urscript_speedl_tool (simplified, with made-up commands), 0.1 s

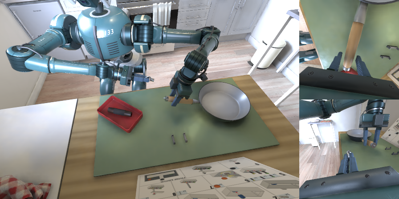R -36 489 503, 97 26 -4, 2 -23 -97, 5. L 85 511 391, -27 96 -2, 4 -1 -100, 43. Base. Camera 1415, -3 79 61, 100 4 0

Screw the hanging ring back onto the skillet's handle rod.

right: speedl(in_tool([-0.027, 0.102, -0.001, 0.07, 0.05, -1.03]), a=5)
right: rq_move(254)
left: speedl(in_tool([0.197, 0.004, 0.008, 0.00, 0.00, 0.00]), a=5)
left: rq_move(156)
set_base([0.000, 0.000, 0.00])
